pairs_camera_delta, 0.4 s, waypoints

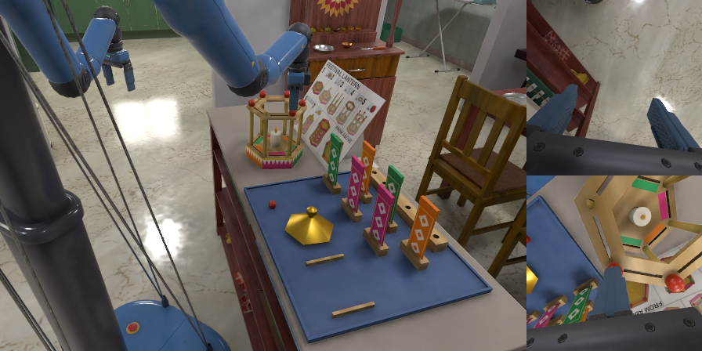R 100 -231 1192, -2 81 59, 6 -59 81, 0. L -517 -331 1303, -3 82 58, -87 -30 38, 94. Base. Camera 1535, 3 -82 -57

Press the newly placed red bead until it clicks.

R: position x=-1 y=+1 z=-2 rotation rx=-0.8 ry=-0.5 rz=+0.2 grip=+1 | L: position x=+3 y=-1 z=+3 rotation rx=-0.1 ry=-0.1 rz=+0.1 | base forward=+0 left=+0 turn_left=+0.0
